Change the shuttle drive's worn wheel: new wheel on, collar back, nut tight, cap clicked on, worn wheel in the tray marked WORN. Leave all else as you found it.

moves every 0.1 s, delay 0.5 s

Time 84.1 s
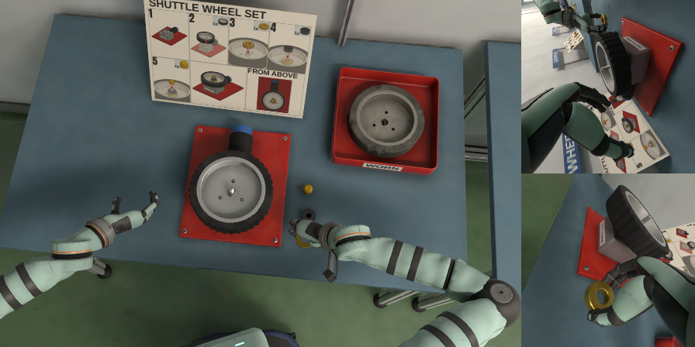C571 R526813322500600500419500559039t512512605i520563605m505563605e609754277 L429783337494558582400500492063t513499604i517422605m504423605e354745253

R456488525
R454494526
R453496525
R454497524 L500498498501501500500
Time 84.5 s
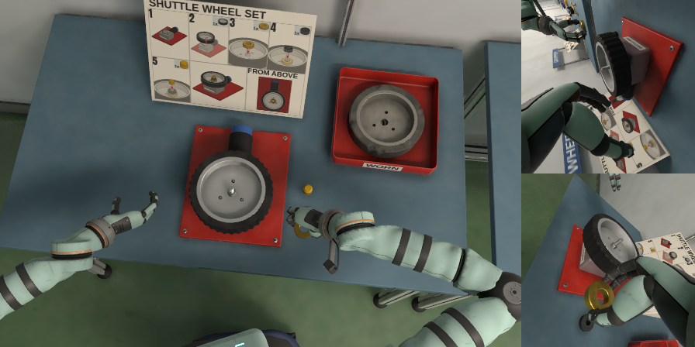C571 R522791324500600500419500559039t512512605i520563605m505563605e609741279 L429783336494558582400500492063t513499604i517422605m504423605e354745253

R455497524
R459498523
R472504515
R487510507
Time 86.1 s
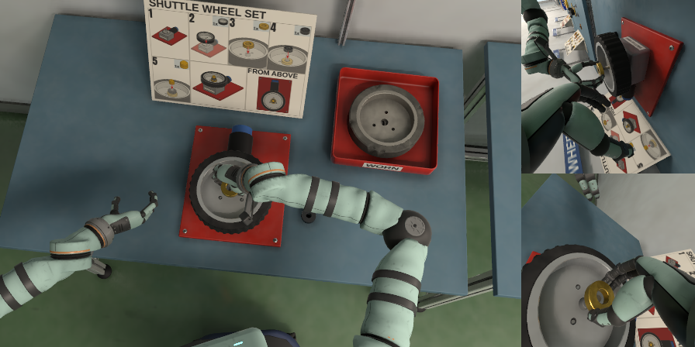C571 R482793348500600500419500559039t512512605i520563605m505563605e570751310 L428783337494557582400500493063t513499604i517422605m504423605e354745252

R501507499
R501504499t501514498i499492499m501494499
R500500499t500505500i500497500m500498500
R500498499t500499500i500501500m500501500
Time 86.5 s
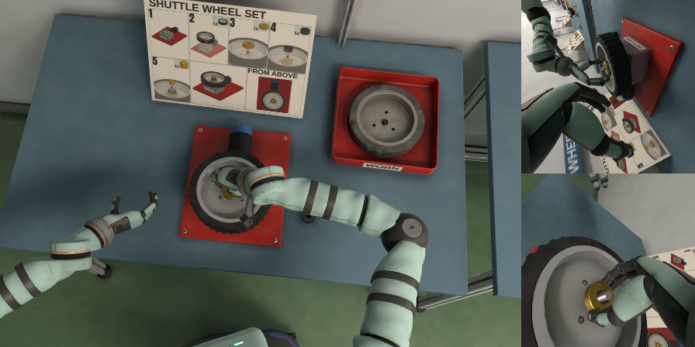C571 R482799348500600500419500559039t512512605i520563605m505563605e570754309 L428783337494557582400500493063t513499604i517422605m504423605e354745252

Rt500499500i500501500
Rt500499500i500502500m500502500
Rt500498500i500503500m500503500
Rt500495500i500507500m500506500
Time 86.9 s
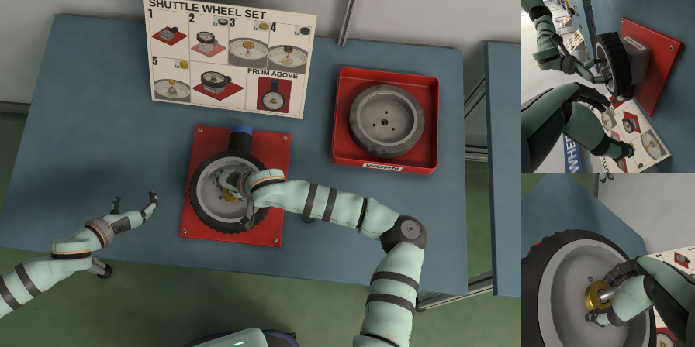C571 R482802348500600500419500559039t512512605i520563605m505563605e570757309 L428783337494557582400500493063t513499604i517422605m504423605e354745252

Rt501493500i500508500m500508500
Rt501496500
Rt501499500
Rt500499500i500503500m500503500
Rm500503500
R501492499
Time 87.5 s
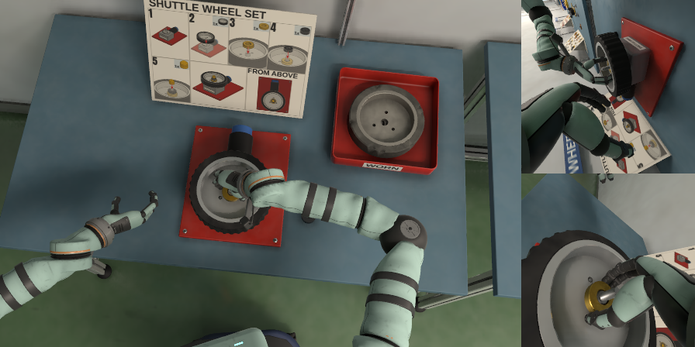C571 R481802348500600500419500559047t512508605i520568606m505567605e570757309 L428783337494557582400500493063t513499604i517422605m504423605e354745252

R501481499
R503472498500499500500
R507467498500498500500
R518473496500494500500m500499500
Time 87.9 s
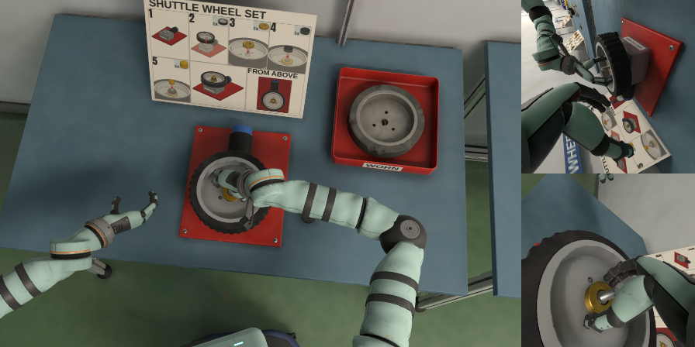C571 R481802348500600500419500559058t513504605i520575606m505574605e570757309 L428783337494557582400500493063t513499604i517422605m504423605e354745252

R534487494500488500500t500505500i500498500m500497500
R545496492500484500500t500501500i500499500m500498500
R549499492499483500500t500504500i500499500m500498500
R549500492499483500500t501510500i500495500m500494500
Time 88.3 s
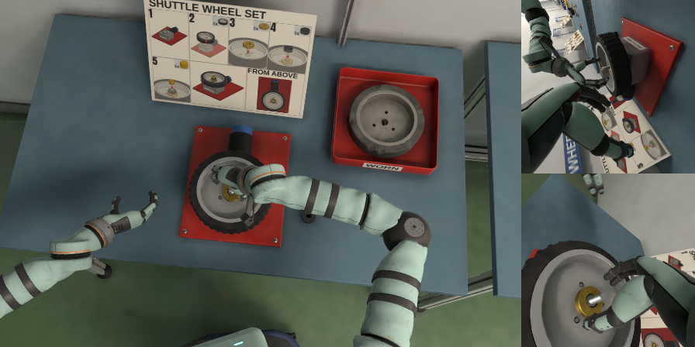C571 R482793348500600500419500558060t512503605i520576606m505576605e570753309 L428783337494557582400500493063t513499604i517422605m504423605e354745252

R548500492500482499500t500501500i500499500m500499500
R547502491500482499500t500497500m500501500
R547505491499483500500
R541515493499485499500
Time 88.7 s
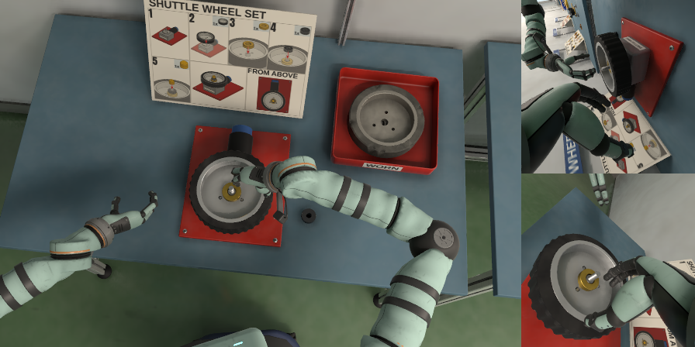C571 R497788345500600501409500542057t512505605i520574606m505574605e582749304 L428783337495557582400501493063t513499604i517422605m504423605e354745252

R530531495499489499500
R518543497499494500500
R507547498
R501542499500499499500
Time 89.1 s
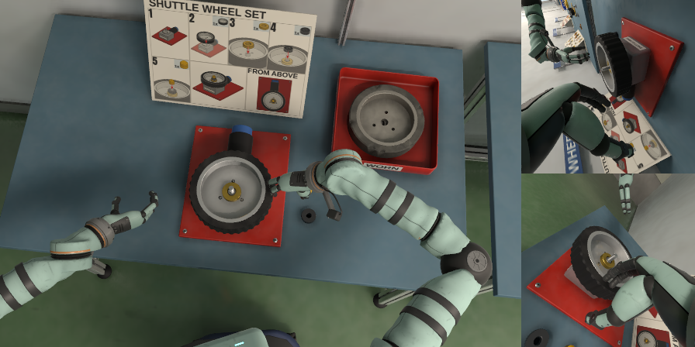C571 R518789341500600501401499516053t513507605i520573606m505572605e596749294 L428783337495557582400500493063t513499604i517422605m504423605e354745252

R500532499
R500519498
R500507498
hold
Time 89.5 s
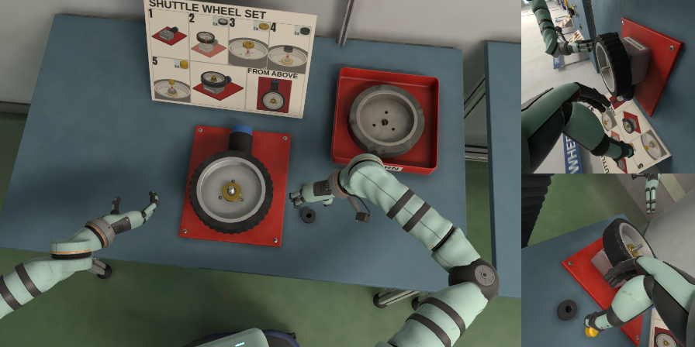C571 R529804340499600500400499502056t513505605i520573606m505573605e601755288 L429783337494557582400500493063t513499604i517422605m504423605e354745252

hold
hold
R500508499t500504500i500496500m500497500
R500517499
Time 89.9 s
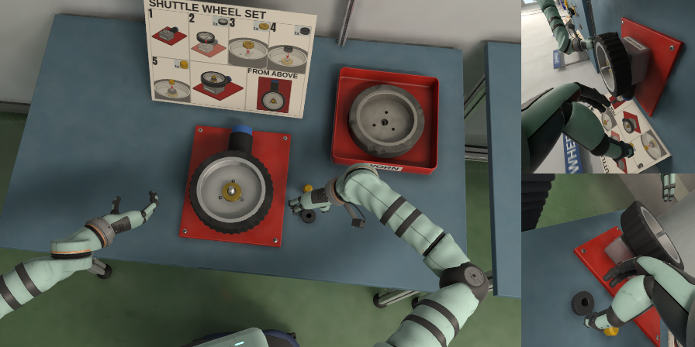C571 R530817340500600500400500502056t513505605i520573606m505573605e599763287 L428783337494557582400500493063t513499604i517422605m504423605e354745252

R500518499
R500515499t500504500m500497500
R500514499t500500499m500499500
R500512499t500504500i500497500m500497500
R500506499t501511499i499493499m500494499
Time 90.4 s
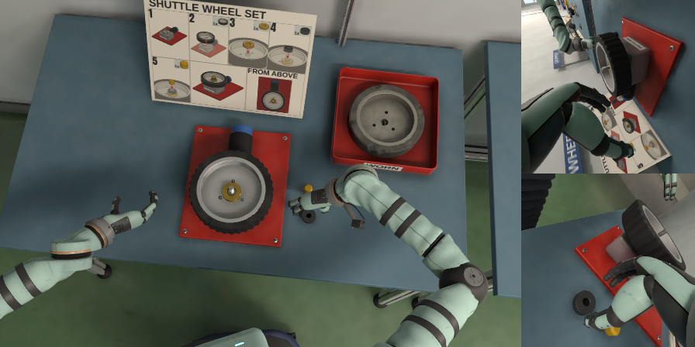C571 R529818340500600500400500502055t513505605i520573606m505573605e599765287 L428783337494557582400500493063t513499604i517422605m504423605e354745252

R500501499t500504500i500496500m500495500
Rt500507500i500493500m500492500
R500499499t499497500m500491500
Ri500495500m500495500
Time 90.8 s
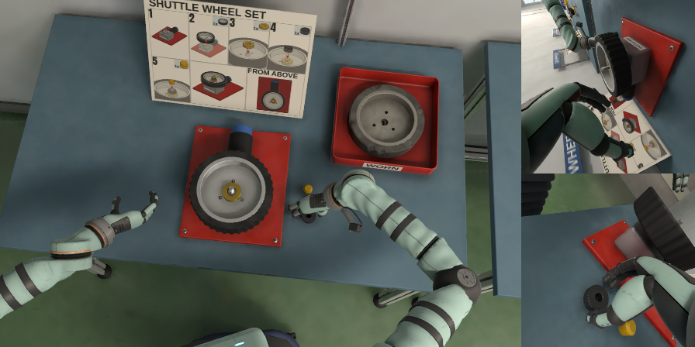C571 R529827340500600500400500502047t513510605i520570606m505569605e597769286 L428783337494557582400500493063t513499604i517422605m504423605e354745252

Rt500505499i500498499m500500499
R501497499t501516497i499496499m500499499
R501490499t502519497i499495499m500497499
R500480499i499493499m500494499
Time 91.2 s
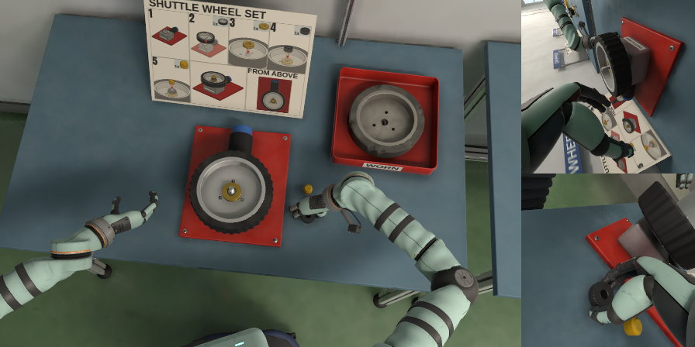C571 R529829340500600500400500502036t513516604i520564605m505563605e597770286 L428783337494557582400500493063t513499604i517422605m504423605e354745252

R500466499t501515497i499490498m500492498
R500455499t501516496i499489498m500491497
R500449499t501518495i499488497m500490496e506471504
R500447499t502521494i499487497m500489496e504469505
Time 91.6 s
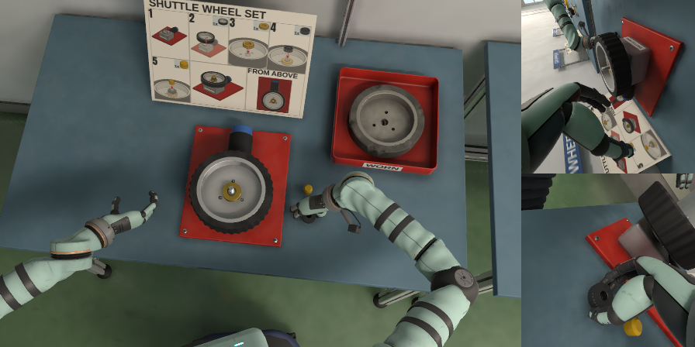C571 R529828340500600500400500502033t513516604i520562605m505561605e597770286 L428783337494557582400500493063t513499604i517422605m504423605e354745252

R496447500500498500500m500490497
R491450501500495500500
R481464502499489500500
R472478504499485500500
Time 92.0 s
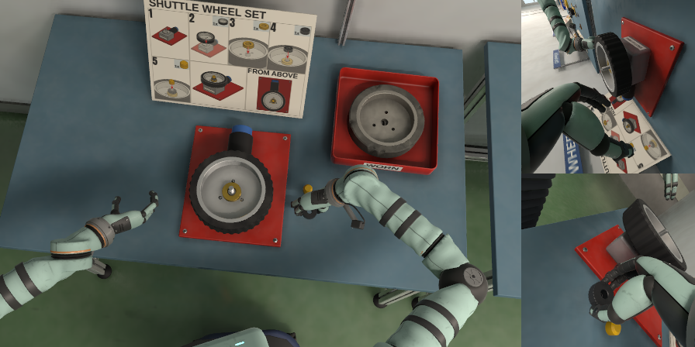C571 R529815340500600500400500502031t513518604i520562605m505561605e599763287 L429783337494557582400500493063t513499604i517422605m504423605e354745252

R468489505500483500500
R468495505500482500500
R468497504500482500500
R468497503501483500500
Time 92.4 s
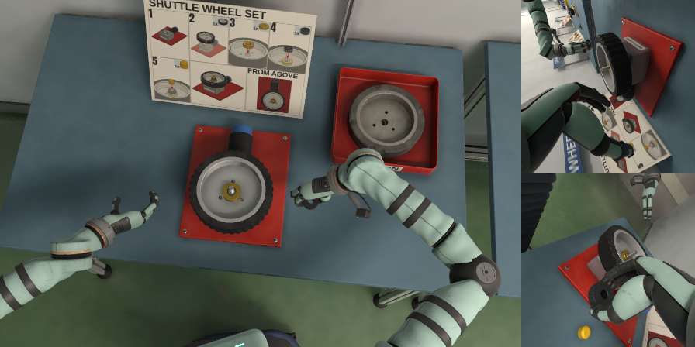C571 R528792340500600501400500498030t513518604i521561605m505560605e600751290 L429783337494557582400500493063t513499604i517422605m504423605e354745252

R468497504501483500500
R468497504500482500500
R468497504500482500500
R468497504501483500500
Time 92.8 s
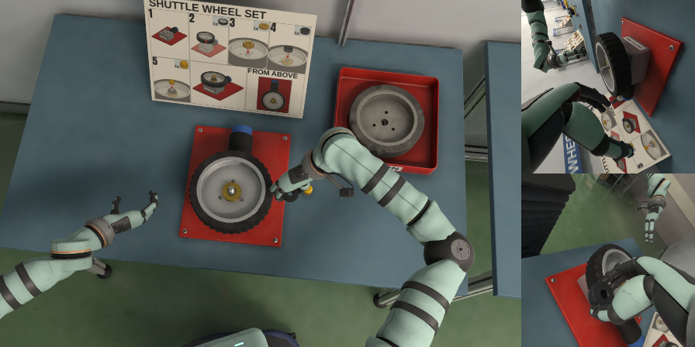C571 R514787343500600499404500472030t513518604i521561605m505560605e587750301 L428783337494557582400500493063t513499604i517422605m504423605e354745252

R469497504501483500500
R471498503501483500500
R479503502501488500500
R488508501501494500500
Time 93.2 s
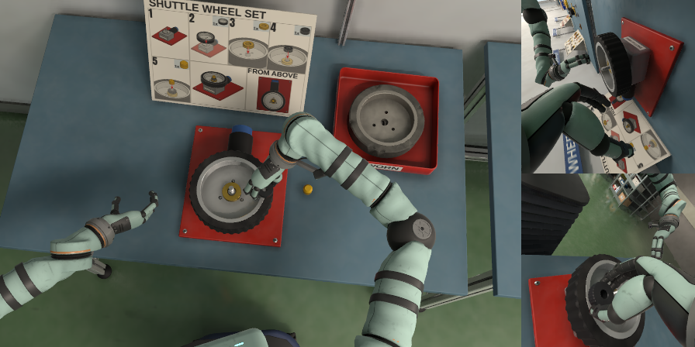C571 R500786345500600499415500447030t513518604i521561605m505560605e569750310 L428783337494557582400500493063t513499604i517422605m504423605e354745252

hold
R501500499
R502499498500500501500
R501498498
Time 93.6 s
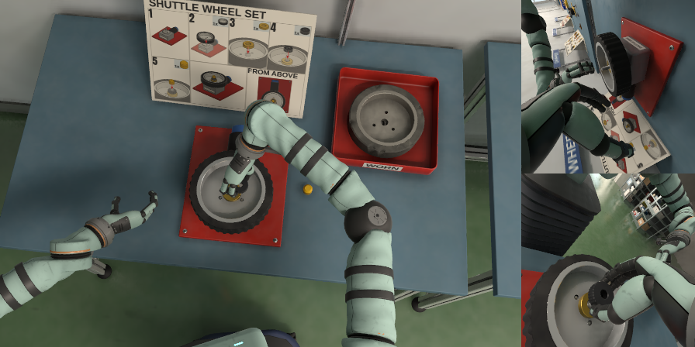C571 R485786347500600499433500426030t513518604i521561605m505560605e548748314 L428783337494557582400500493063t513499604i517422605m504423605e354745252

hold
hold
hold
Rt503521494i497488497
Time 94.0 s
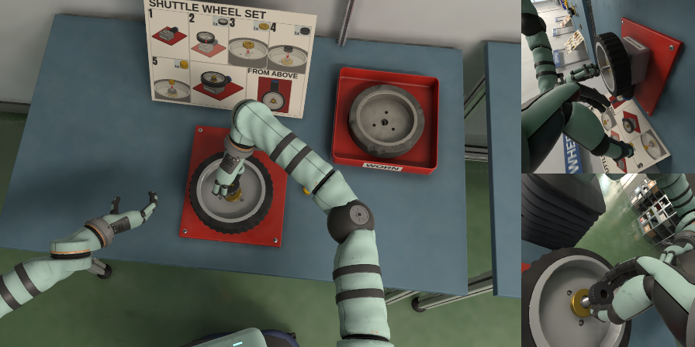C571 R482789348500600500437500423030t513518604i521561605m505560605e543749314 L428783337494557582400500493063t513499604i517422605m504423605e354745252

R503498498
hold
hold
hold
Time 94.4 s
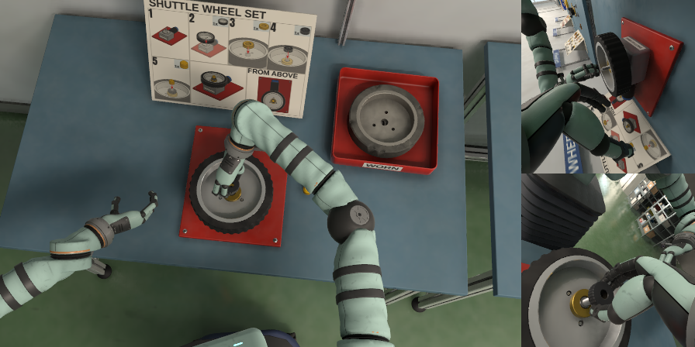C571 R482789348500600500437500423030t513518604i521561605m505560605e543749314 L428783337494557582400501493063t513499604i517422605m504423605e354745252

R499504499
R497510499
R498512499
R500512499
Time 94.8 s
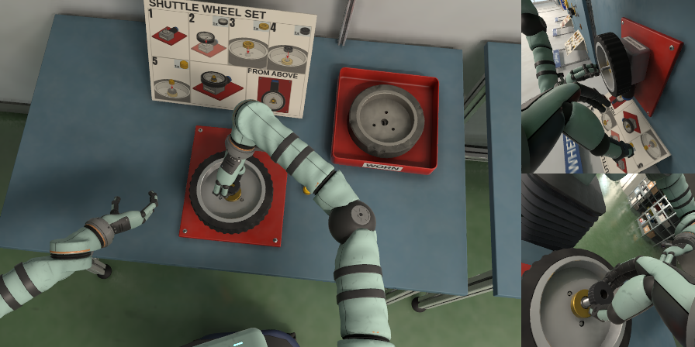C571 R482789348499600500437500422030t514518604i520561605m505560605e544749314 L428783337494557582400500493063t513499604i517422605m504423605e354745252

R501509498
R501506498501501500500
R501503498500509500500
R501500499500519500500
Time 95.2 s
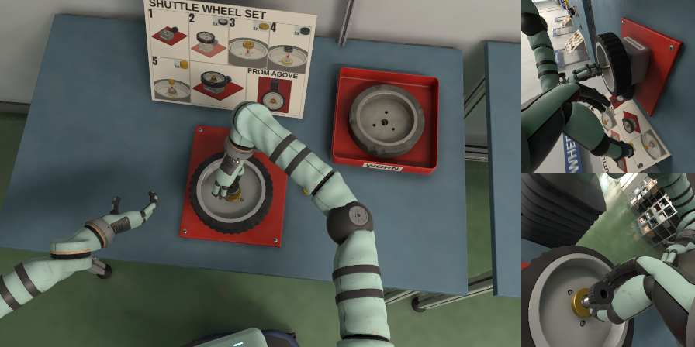C571 R481792348500600500437499422030t514518604i520561605m505560605e542751314 L428783337494557582400500493063t513499604i517422605m504423605e354745252

R501499499500526500500t500522494m500492498
R501499499500531501500e532504497
R501499499500536501500
R500499499500539501500
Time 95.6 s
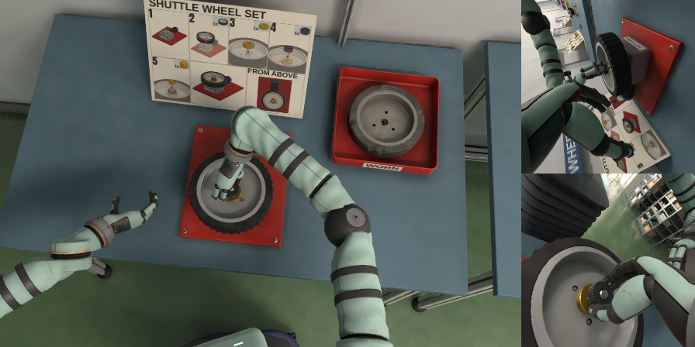C571 R481797348500600500436500423030t515518604i520561605m505559605e542754314 L428783337494557582400500493063t513499604i517422605m504423605e354745252

R500499498500537501500
R500498498500534501500
R499498499500531501500
R499499499500526501500t503517496i499492499m500494498
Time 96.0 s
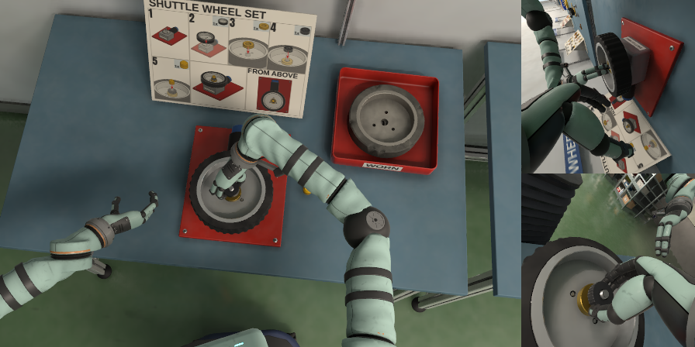C571 R481797348500600500412500452030t513517604i520561605m505559605e554755313 L428783337495557582400500493063t513499604i517422605m504423605e354745252

R499498498500515501500t501506499i500498499m500498499
Rt501500500i500501500m500501500
Rt501499500i500502500m500502500
Ri500503500m500502500
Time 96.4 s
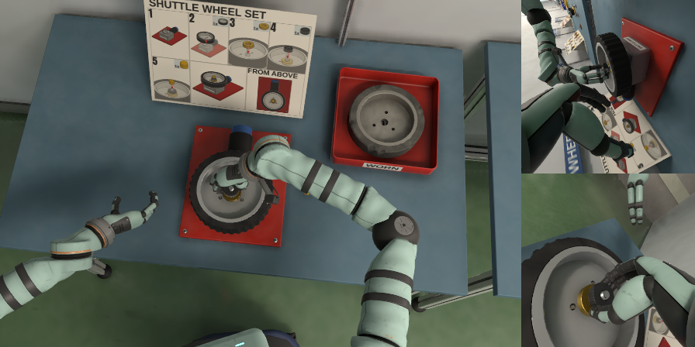C571 R482797348500600500400500506030t512517604i520560605m505559605e566754310 L429783337494557582400500493063t513499604i517422605m504423605e354745252

Rt501499500i500503500m500503500
R501499499t502496500i500506500m500506500
Rt503495500i500506500m500507500
Rt502496500i500504500
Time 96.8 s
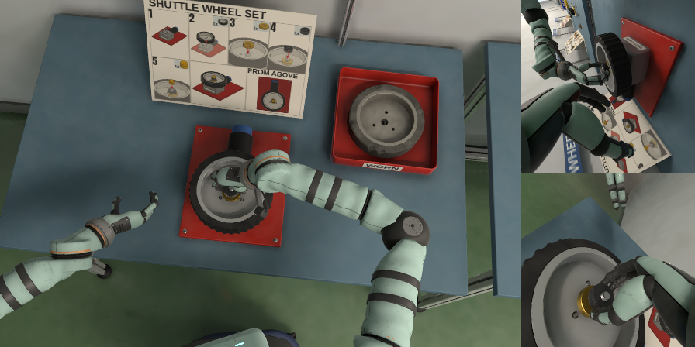C571 R481797348499600500405500531033t510515604i520560605m505559605e569752310 L429783337494557582400500493063t513499604i517422605m504423605e354745252

Rt501499500
R501498499t500499500i500502500m500503500
R501497499500500499500t500494500i500508500m500508500
R501496499500500497500t500488500i500513500m500513500
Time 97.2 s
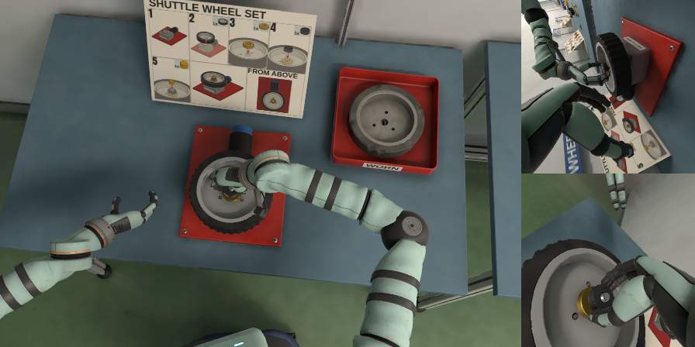C571 R481797348500600500405500531039t511512604i520564605m505563605e569752310 L428783337494557582400500493063t513499604i517422605m504423605e354745252

R504494498498500494500t500484499i500516500m500516500
R508491497497500492500t500486499m500514500
R510491496497501490500i500506500
R510493497497500489500t500496499i500504499
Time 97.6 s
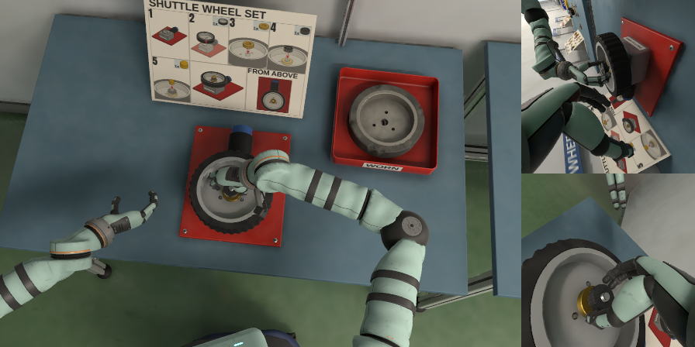C571 R481797348500600500405500531047t513509604i520568605m505569605e569752310 L428783337494557582400500493063t513499604i517422605m504423605e354745252

R513496501498500493500
R515497505
R518498507
R519499506
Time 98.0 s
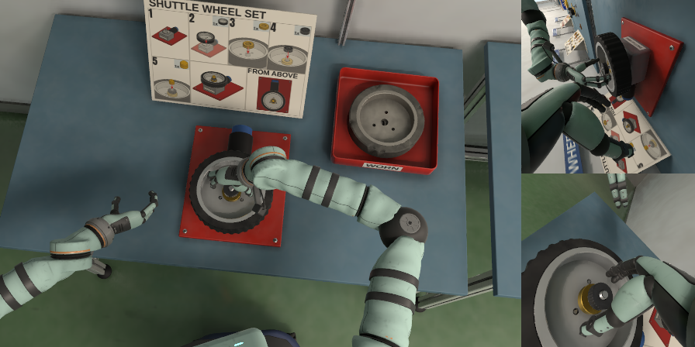C571 R483795347508600497405508531080t513493604i520586605m505585605e568748311 L428783337494557582400500493063t513499604i517422605m504423605e354745252

R519499502i499496502
R518499495i500492503
R514499486i502491504
R508499479i502490504
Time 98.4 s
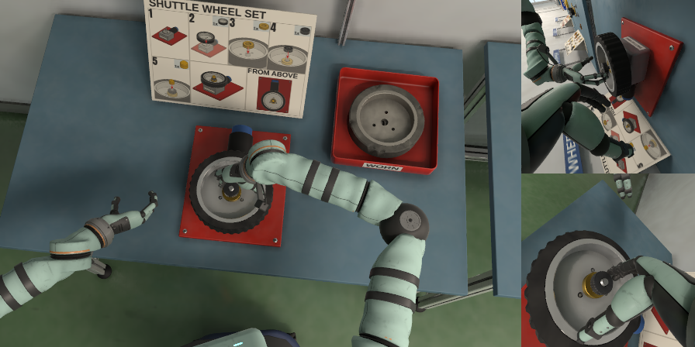C571 R488793348518598494407519531081t513490603i520590604m505589605e568744311 L428783337495557582400501493063t513499604i517422605m504423605e354745252

R500499475i505491504
R492500473i508495502
R487500480i506500500
R483500487i502504499m502506499
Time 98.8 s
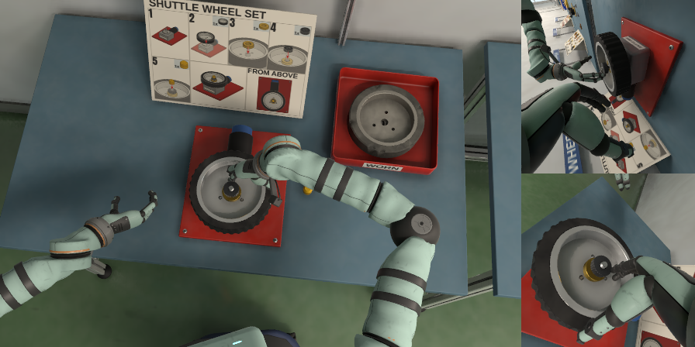C571 R496793349518598494407519531081t513489603i517595602m505589605e573744309 L428783337495557582400501493063t513499604i517422605m504423605e354745252

R482500496i500507498m503511499
R483500504m503515498
R487500512m501518498
R492501519m499518496
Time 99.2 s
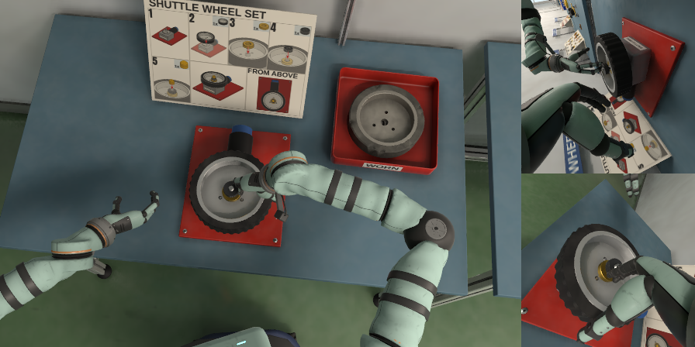C571 R497793341518598495407518532081t513489603i518584606m502584606e578743307 L429783336494557582400500493063t513499604i517422605m504423605e354745252

R500500522m497512497
R507499520m496503499
R513498515m497495501
R517499510m498492502
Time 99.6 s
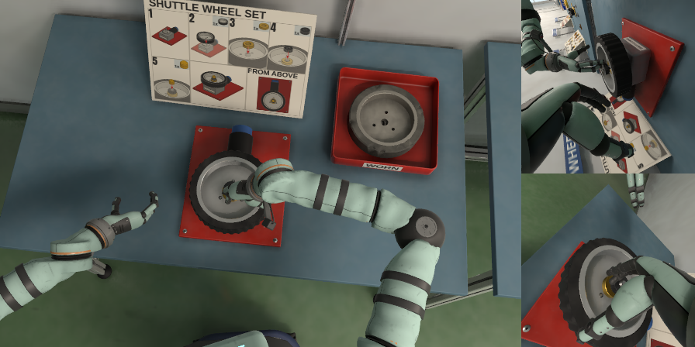C571 R490793338518598494407519530081t513489603i520588605m508580606e573743309 L429783336494557582400500493063t513499604i517422605m504423605e354745252

R519499503i498494502
R518499495i499492503m500496501
R514499486i501490504
R508499479i503490504
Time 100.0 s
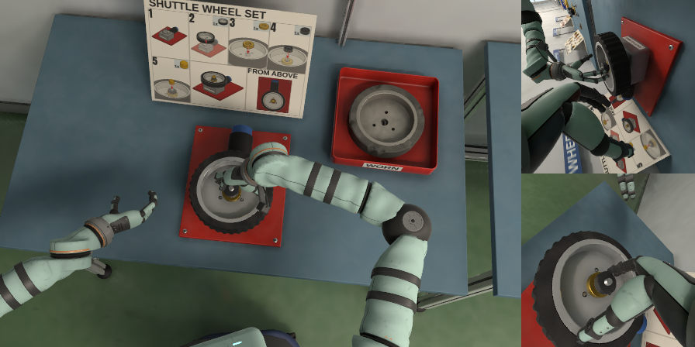C571 R489794347518598493407519530081t513489603i522592603m507598603e569744311 L428783337494557582400501493063t513499604i517422605m504423605e354745252

R500499475i506491504
R493500474i508495502
R487500480i505501500
R483500486i501504499m503506500
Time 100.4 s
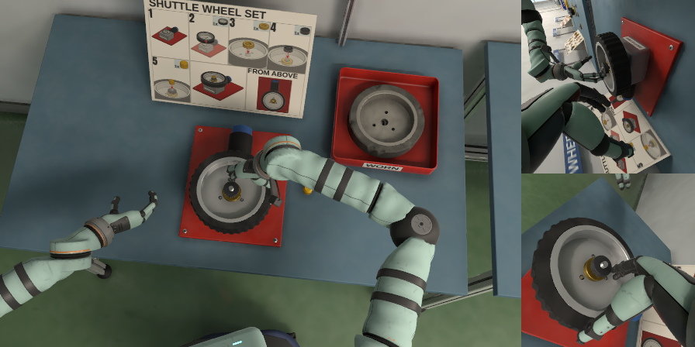C571 R496794349518598494407519531081t513489603i516595602m505591605e573744309 L428783337495557582400501493063t513499604i517422605m504423605e354745252

R481500495i500506498m503510499e485498507
R482500503i499505498m503515498
R487500512m500518498
R493500519m499518497
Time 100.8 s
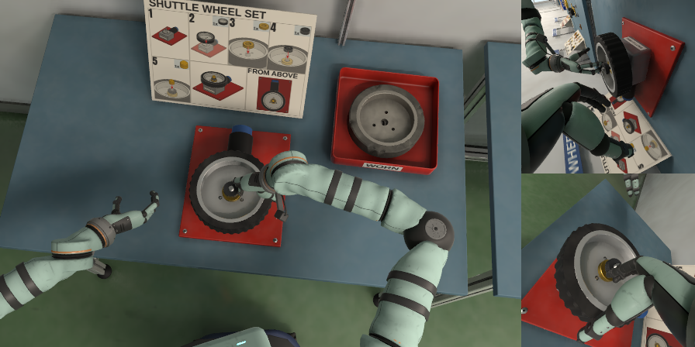C571 R497793341518598495407518532081t513490603i519584606m503584606e578743307 L429783337494557582400500493063t513499604i517422605m504423605e354745252

R500500521m496511498
R507499519m496502500
R514499515i498503499m498494501
R519499510m499492501
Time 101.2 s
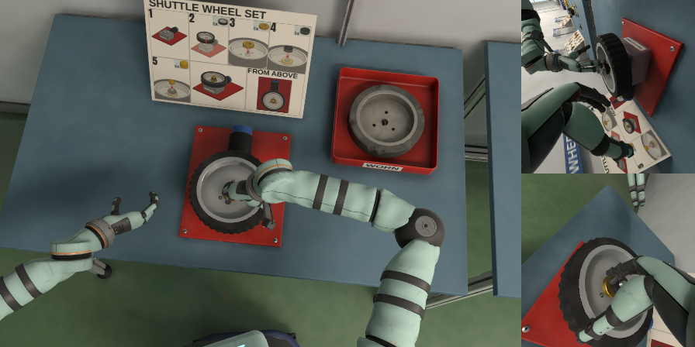C571 R490794338518598494407519530081t513489603i520586605m508580606e572743309 L429783336494557582400500493063t513499604i517422605m504423605e354745252

R520499503i497496502m500493501
R519500495i498493503
R515500486i500491504
R509500480i501490504
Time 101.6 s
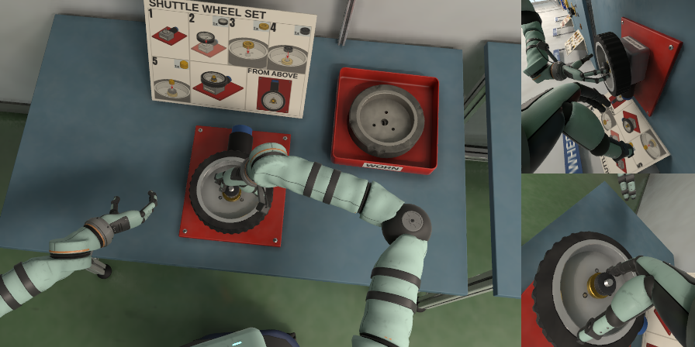C571 R489794347518598494406519530081t513489603i522590604m506598604e568744311 L428783337494557582400501493063t513499604i517422605m504423605e354745252

R501500475i505489504
R494501473i507492503
R487499480i505499501
R483499486i503504499
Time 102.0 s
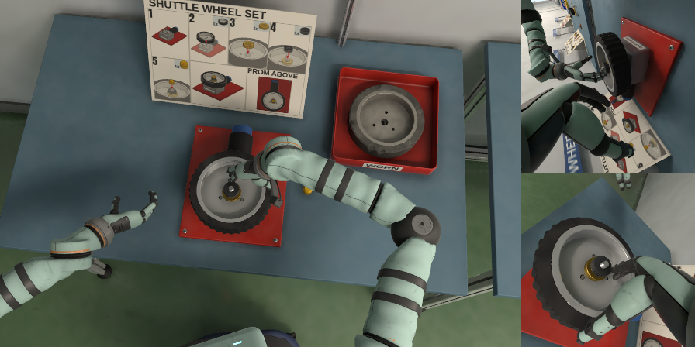C571 R496794349517598494407518531081t513489603i517596601m505590605e574744309 L428783337495557582400500493063t513499604i517422605m504423605e354745252

R482500495i502505499m502509499
R482500504m502512499
R486500512i500502499m500516498
R490500518m499517497
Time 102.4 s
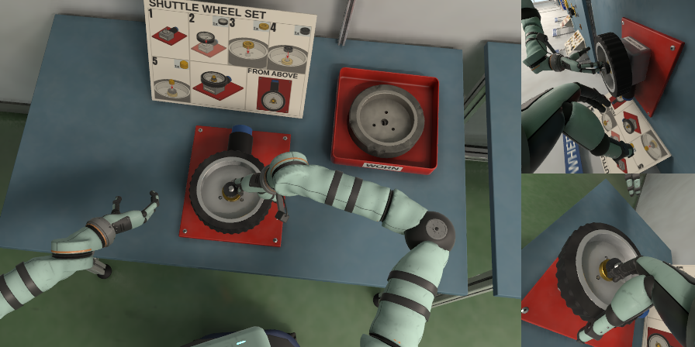C571 R498794341517598495407518532081t513489603i518584606m503586606e578743307 L429783337494557582400500493063t513499604i517422605m504423605e354745252

R492500520m497511497
R492499514m496502499
R496498506i500503499m497495501
R500498500501500500500m498493502
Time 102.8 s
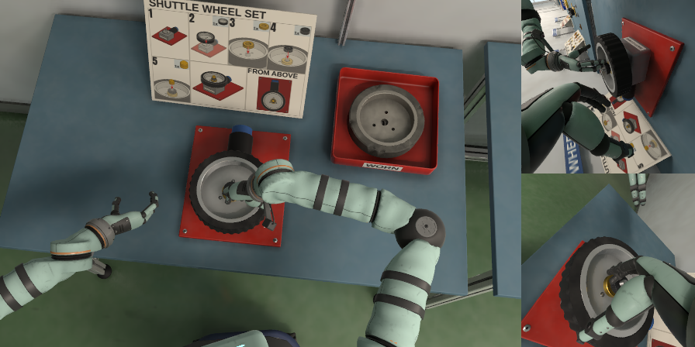C571 R491794338518598494407519530081t513489603i520589604m508580606e573743309 L429783336494557582400500493063t513499604i517422605m504423605e354745252

hold
hold
hold
hold
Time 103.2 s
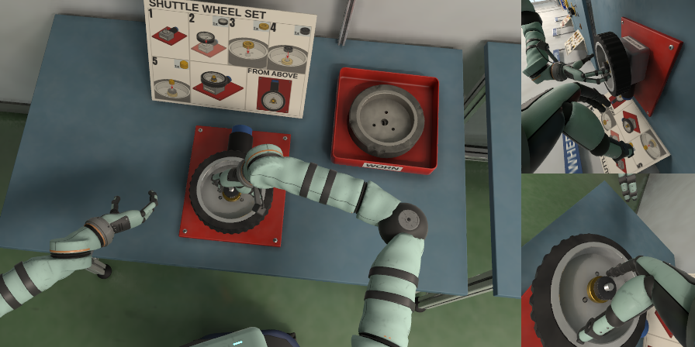C571 R486795346518598493407519530081t513489603i520586605m507597603e566744312 L428784337494557582400500493063t513499604i517422605m504423605e354745252

R500499499
hold
R501498499
hold
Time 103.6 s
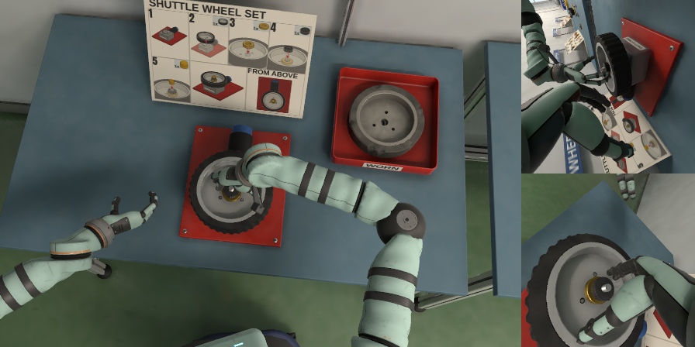C571 R486794346518598494407519530081t512489603i520588605m505590605e566744312 L428783336494557582400500493063t513499604i517422605m504423605e354745252

hold
hold
hold
hold
hold
